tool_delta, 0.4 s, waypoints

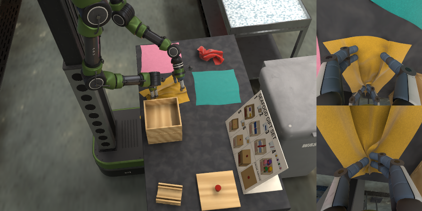R -137 1550 1175, 1 100 -1, 37 -1 -93, 1, tips 0 -9 143, 12 9 145, -12 9 145. L 24 1532 1230, 0 100 1, 31 1 -95, 52, tips 0 35 145, 12 -34 146, -12 -34 146. Base. Camera 1566, -5 81 58, 100 7 0

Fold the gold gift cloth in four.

R500500501500500500499t500503499i500497499m500497499 L499502507500500500501t500500500i500500500m500500500 B500500500
